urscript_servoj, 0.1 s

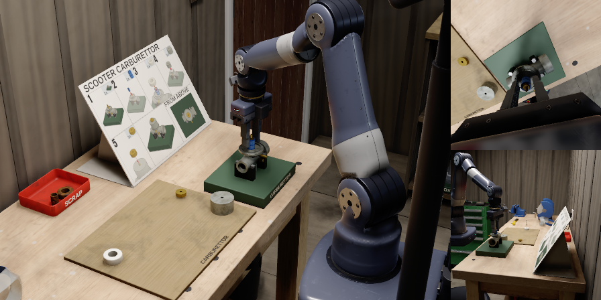R joints 35 30 87 0 63 -15, 420 -252 129, 0 1 -100, -35 -94 0, 31. Torso joints 526. Base. Camera -122 1259 1017, 33 -80 -50, -93 -38 0
servoj([0.6124, 0.5204, 1.5223, 0.0035, 1.1045, -0.2604])
rq_move(183)
set_torso([0.526])
set_base([0.000, 0.000, 0.0000])

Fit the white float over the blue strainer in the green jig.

servoj([0.6127, 0.5117, 1.5199, 0.0037, 1.1156, -0.2607])
set_base([0.000, 0.000, -0.0003])
